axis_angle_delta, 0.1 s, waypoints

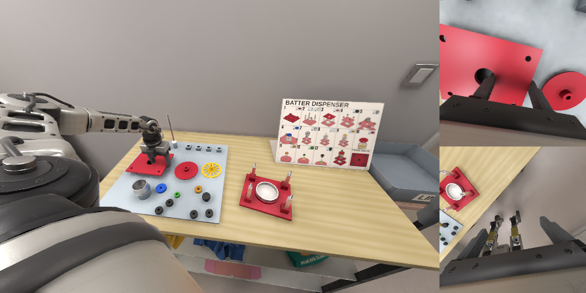R 365 -172 330, 0 0 -100, 0 -100 0, 110. L 314 575 34, 0 0 -100, 50 -87 0, 65. Base. Head 39 39. Camera 107 54 532, 60 49 -63, 63 -78 0

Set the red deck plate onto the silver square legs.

right position: -0.1 0.0 0.0
left position: 0.0 0.0 1.5; rotation: 0.23 -0.68 -0.70 0.5; gripper: 5.4
base: 0.0 0.0 0.0
head: -0.2 0.0
